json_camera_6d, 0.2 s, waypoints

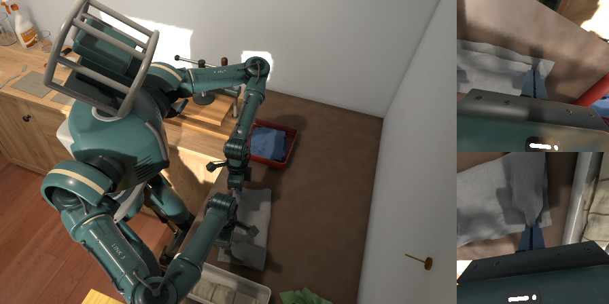R -5 279 1048, 4 67 75, -19 74 -65, 3. L 36 131 1183, 6 66 75, 20 -74 64, 2. Base. Camera 1017, 1 -66 -75
{"right": {"position": [-0.005, 0.279, 1.048], "rotation": [0.981, 0.115, -0.156, -0.190, 0.738, -0.648], "gripper": 0.003}, "left": {"position": [0.036, 0.131, 1.183], "rotation": [-0.977, -0.110, 0.181, 0.202, -0.741, 0.641], "gripper": 0.002}, "base": [0.000, 0.000, 0.000]}

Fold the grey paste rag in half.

{"right": {"position": [-0.013, 0.288, 1.059], "rotation": [0.982, 0.096, -0.164, -0.181, 0.736, -0.653], "gripper": 0.005}, "left": {"position": [0.028, 0.139, 1.194], "rotation": [-0.979, -0.084, 0.184, 0.185, -0.740, 0.647], "gripper": 0.000}, "base": [0.000, 0.000, 0.000]}
